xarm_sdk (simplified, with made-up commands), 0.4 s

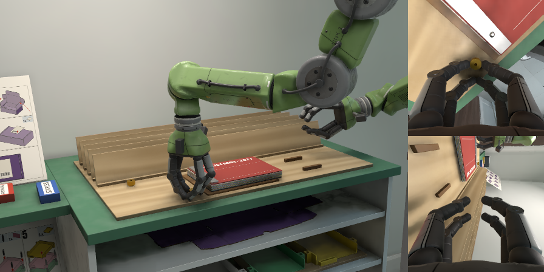R 445 -37 931, 26 94 -21, 1 22 98, 19, tips 18 -17 147, 18 17 147, -18 17 147, -18 -18 147. L 329 381 846, 0 0 -100, -78 -63 0, 18, tips 19 16 146, 18 -18 146, -18 -6 147, -18 7 147. Base. Camera -649 799 1257, 88 -41 -25, -43 -90 -3
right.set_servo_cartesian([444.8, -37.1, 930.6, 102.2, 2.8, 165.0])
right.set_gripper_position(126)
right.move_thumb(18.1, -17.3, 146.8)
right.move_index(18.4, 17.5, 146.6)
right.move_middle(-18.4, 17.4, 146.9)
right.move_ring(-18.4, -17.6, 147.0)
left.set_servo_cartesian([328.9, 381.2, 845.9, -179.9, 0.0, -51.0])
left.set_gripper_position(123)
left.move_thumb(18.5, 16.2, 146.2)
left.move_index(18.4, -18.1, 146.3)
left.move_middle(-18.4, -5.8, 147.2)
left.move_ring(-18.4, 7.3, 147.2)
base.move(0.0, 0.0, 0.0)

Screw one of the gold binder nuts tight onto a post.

right.set_servo_cartesian([444.7, -37.1, 930.7, 102.2, 2.8, 165.0])
right.set_gripper_position(128)
right.move_thumb(18.1, -17.1, 146.3)
right.move_index(18.4, 17.7, 146.6)
right.move_middle(-18.4, 17.3, 146.9)
right.move_ring(-18.4, -17.3, 146.9)
left.set_servo_cartesian([329.5, 380.6, 851.3, -179.9, 0.0, -51.0])
left.set_gripper_position(0)
left.move_thumb(18.5, 2.3, 141.0)
left.move_index(18.4, 1.9, 138.3)
left.move_middle(-18.4, 15.6, 135.3)
left.move_ring(-18.4, -12.1, 136.6)
